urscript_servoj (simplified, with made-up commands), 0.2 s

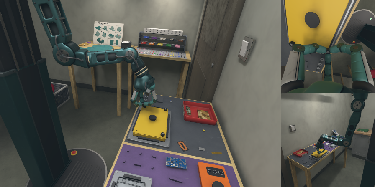R joints -12 5 95 -16 -63 -155, 469 53 902, 0 0 -100, -98 19 0, 11, tips 0 -14 135, 12 7 136, -12 7 135. Torso joints 829. Base. Camera 559 -566 1305, -14 87 -48, 98 19 6
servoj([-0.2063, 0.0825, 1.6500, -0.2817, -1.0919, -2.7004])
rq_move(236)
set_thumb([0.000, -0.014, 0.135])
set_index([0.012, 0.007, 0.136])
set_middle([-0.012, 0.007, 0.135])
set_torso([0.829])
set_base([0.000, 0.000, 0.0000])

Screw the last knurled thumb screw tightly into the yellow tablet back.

servoj([-0.0581, 0.0759, 1.6586, -0.2477, -1.0813, -2.7594])
rq_move(255)
set_thumb([0.000, -0.009, 0.131])
set_index([0.003, 0.002, 0.129])
set_middle([-0.003, 0.001, 0.129])
set_base([0.000, 0.000, 0.0002])
